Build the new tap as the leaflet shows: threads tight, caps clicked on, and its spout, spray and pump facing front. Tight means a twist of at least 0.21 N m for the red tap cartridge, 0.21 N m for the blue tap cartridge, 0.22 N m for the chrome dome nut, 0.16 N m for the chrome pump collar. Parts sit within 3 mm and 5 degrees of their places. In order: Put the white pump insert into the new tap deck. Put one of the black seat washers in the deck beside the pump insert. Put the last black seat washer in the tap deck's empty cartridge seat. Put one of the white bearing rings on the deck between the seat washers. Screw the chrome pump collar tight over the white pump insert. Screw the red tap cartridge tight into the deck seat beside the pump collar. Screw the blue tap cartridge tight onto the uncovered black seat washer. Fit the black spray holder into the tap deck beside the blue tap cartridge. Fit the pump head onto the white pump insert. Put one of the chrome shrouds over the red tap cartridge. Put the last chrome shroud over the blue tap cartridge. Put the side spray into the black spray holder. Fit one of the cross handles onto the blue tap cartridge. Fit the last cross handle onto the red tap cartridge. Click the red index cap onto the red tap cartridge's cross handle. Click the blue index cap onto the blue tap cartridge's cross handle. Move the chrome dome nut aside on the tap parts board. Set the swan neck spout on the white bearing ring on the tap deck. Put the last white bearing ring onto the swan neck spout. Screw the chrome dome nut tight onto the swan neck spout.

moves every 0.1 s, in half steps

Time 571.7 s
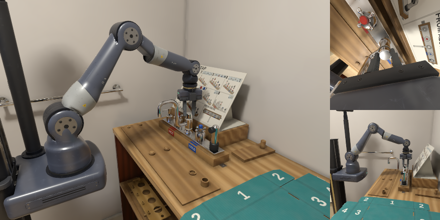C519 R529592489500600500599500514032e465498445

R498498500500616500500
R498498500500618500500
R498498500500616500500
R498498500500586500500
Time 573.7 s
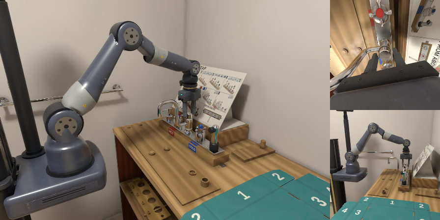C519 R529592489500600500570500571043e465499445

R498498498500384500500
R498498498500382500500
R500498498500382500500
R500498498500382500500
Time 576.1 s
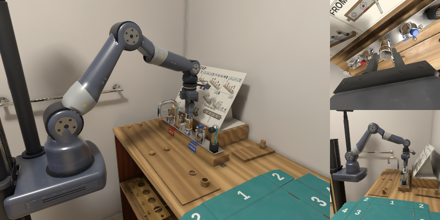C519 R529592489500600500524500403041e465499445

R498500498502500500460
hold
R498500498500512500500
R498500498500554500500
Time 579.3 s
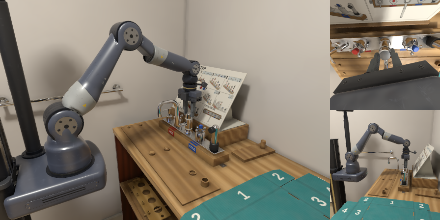C519 R529592489500600500569500428032e465499445

R498498498500500500511
hold
hold
hold
hold
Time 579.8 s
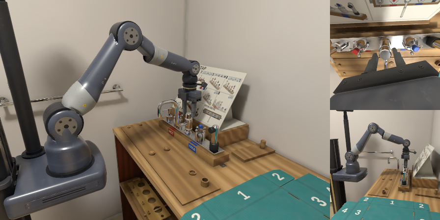C519 R529592489500600500569500428043e465499445

R500498498500470500500
R500500498500424500500
R498500498500396500500
R498498498500388500500
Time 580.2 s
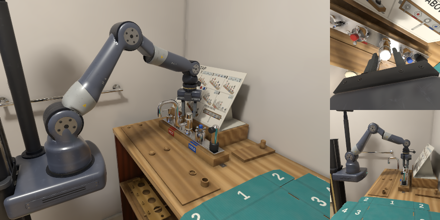C519 R529593489500600500598500479043e465499445

R498498498500384500500
R500498498500384500500
R500498498500384500500
R498498498500386500500
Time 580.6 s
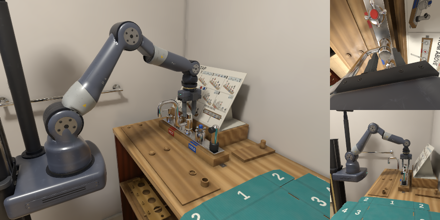C519 R529592489500600500585500553043e465499445

R498498498500386500500
R498498498500386500500
R500498498500384500500
R500498498500386500500
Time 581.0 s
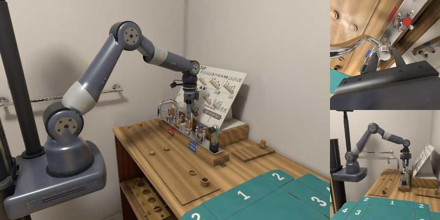C519 R529592489501600500503500600043e465498445

R500500498500386500500
R498500498500386500500
R498498498500384500500
R498498498500386500500
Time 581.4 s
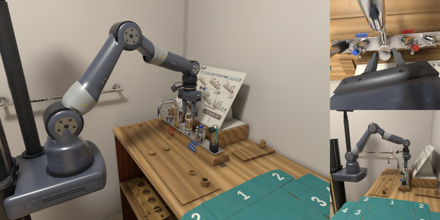C519 R529592489500600500425500567043e465498445

R500498498500386500500
R500498498500386500500
R498498498500384500500
R498498498500384500500
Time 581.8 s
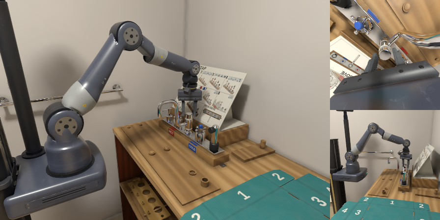C519 R529592489500600500401500486043e465499445

R498498498500386500500
R500500498500384500500
R500500498500388500500
R498498498500388500500
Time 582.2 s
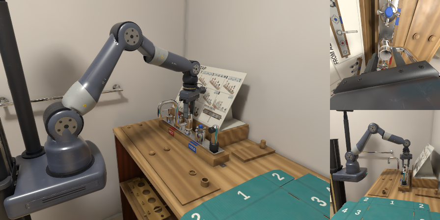C519 R529593489500600500446500416043e465499445

R498498498500416500500
R498498498500460500500
hold
hold
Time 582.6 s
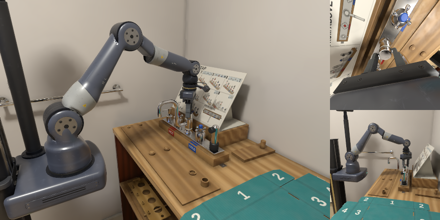C519 R529592489500600500473500404043e465499445

R500498498502502498460
R500498498502500498460
R498498496500500500462
hold
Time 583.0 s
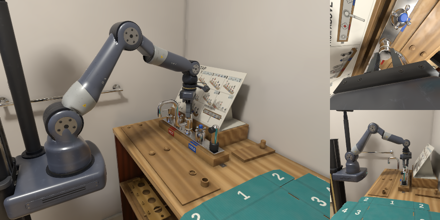C519 R529592489500600500472500404033e465498445

R498498498500512500500
R498498498500554500500
R498498498500596500500
R498498498500614500500
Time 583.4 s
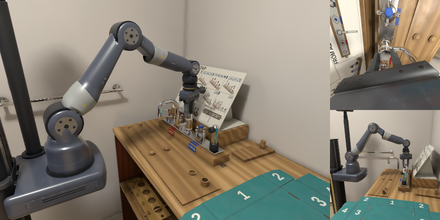C519 R529592489500600500430501429032e465498445

R498498498500620500500
R498498498500620500500
R498498498500618500500
R498498498500618500500
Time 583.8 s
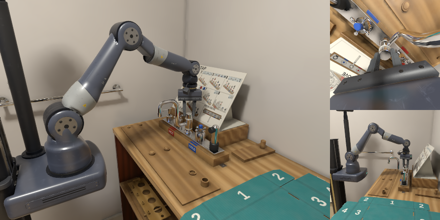C519 R529593489500600500401500511032e465499445

R498498498500618500500
R498498498500616500500
R498498498502618500500
R498498498502618500500
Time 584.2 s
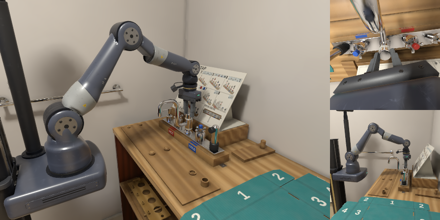C519 R529593489501600500446500584032e465499445

R498498498500620500500
R498498498500616502500
R498498498500618500500
R498498498500620500500
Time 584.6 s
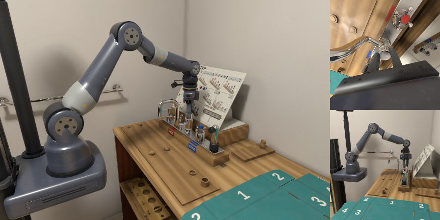C519 R529593489500600500532500595032e465499445

R498498498502618500500
R498498500502618500500
R498498500500618500500
R498498500500616500500
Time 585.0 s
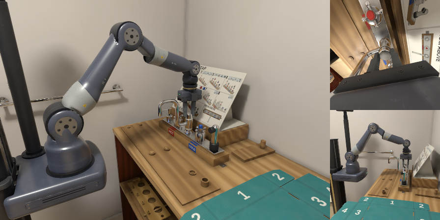C519 R529593489500600500594500534032e465499445

R498498500500614500500
R498498500500592500500
R498498500500570500500
R498498500500552500500
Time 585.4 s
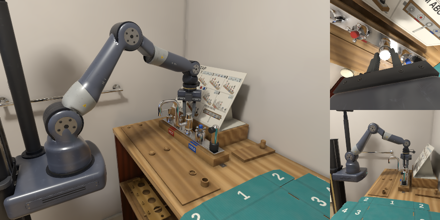C519 R529593489500600500596500472032e465499445

R498498500500536500500
R498498500502520500500
hold
R498498498
R498498498500504500500
hold
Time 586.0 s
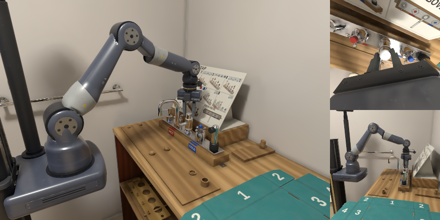C519 R529593489500600500592500462032e465499445

R498498498500504500510
hold
hold
hold
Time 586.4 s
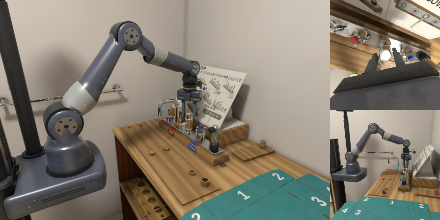C519 R529593489500600500592500460042e465499445

R500492498
R498470498
R498446496
R493424490500494500500
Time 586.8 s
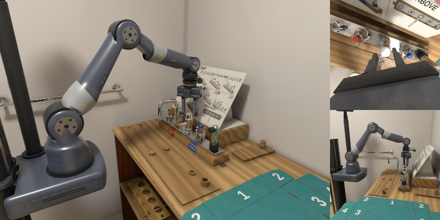C519 R529587489500600500592500460042e463497444

R489412481500482500500
R482412467500462500500
R475420456500444500500
R470436452500434500500
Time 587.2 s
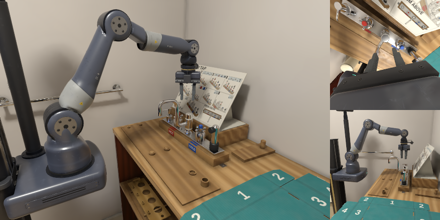C519 R526568482500600500599500486042e456489438

R470448450500432500500
R470454446500432500500
R468458442500432500500
R464460441500434500500
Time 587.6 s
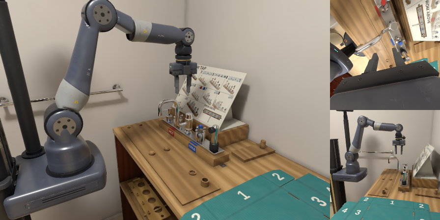C519 R519558471501600501593499538042e446482429

R461464437498438500500
R463472439498448500500
R468484444500460502500
R477504462500480502500
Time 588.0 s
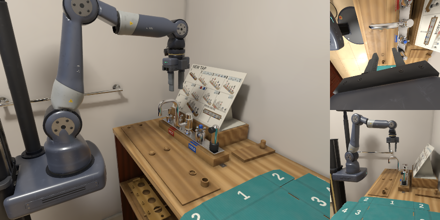C519 R511552458500600501571499571042e436478421

R488516479498494500500
R495512490
hold
hold
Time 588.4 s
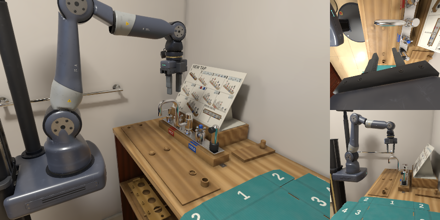C519 R510554455500600500569500573042e434477420

hold
hold
hold
R500500500
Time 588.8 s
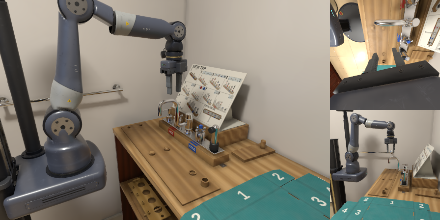C519 R510554455500600500569500572042e434477420

hold
R500500498
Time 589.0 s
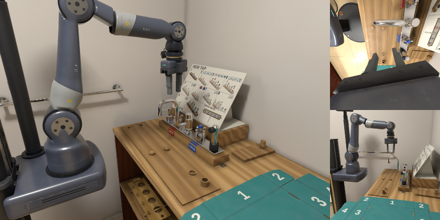C519 R510554456500600500569500572042e434477420

R500500498
hold
hold
hold
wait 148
done
